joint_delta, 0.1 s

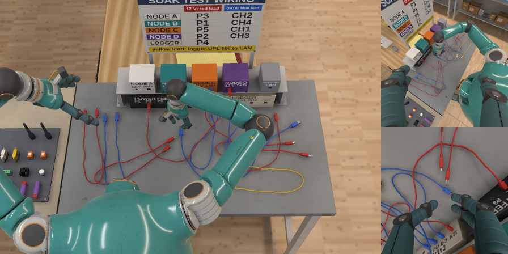R joints 73 68 -48 114 86 -99 26, 441 -244 969, 5 -3 -100, 83 56 3, 25, tips 0 -21 146, 12 21 147, -12 20 146. L joints 130 59 -37 96 -54 96 -71, 295 29 1414, 19 -60 -78, -95 -30 0, 126, tips 0 75 145, 12 -74 147, -12 -74 147. Torso joints 467. Base. Camera -428 -143 2433, 50 -8 -86, -19 -98 -2

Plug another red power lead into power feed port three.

R489456477518466509621501t500500500i500500500m500500500 L501500500500500500501500 B500500500
